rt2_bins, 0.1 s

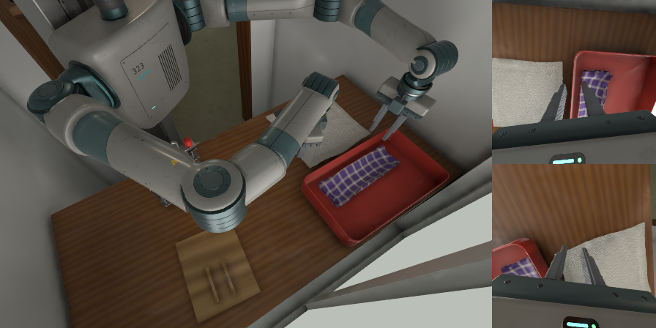R 550 90 859, -5 7 -100, -54 84 9, 32. L 749 243 891, -3 1 -100, 95 -30 -3, 36. Base. Camera 644 -383 1527, -28 44 -86, 87 49 -3

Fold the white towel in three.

0 132 127 128 128 128 143 184 122 131 124 129 130 117 183 128 128 128
